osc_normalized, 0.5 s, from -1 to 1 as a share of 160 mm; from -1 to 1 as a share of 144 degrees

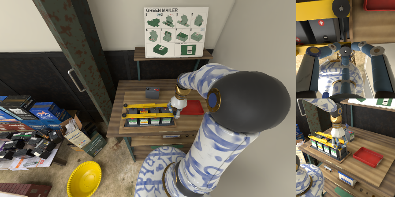R 396 -36 992, -1 0 -100, -57 -82 1, 28, tips 0 -21 147, 20 11 146, -19 11 147. Base. Camera 19 148 1549, 67 -2 -74, -4 -100 0

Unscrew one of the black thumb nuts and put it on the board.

[-0.003, -0.001, 0.000, 0.002, 0.000, 0.263, 0.89, 0.000, 0.059, -0.024, -0.066, -0.038, -0.030, 0.069, -0.041, -0.035, 0.000, 0.000, 0.000]
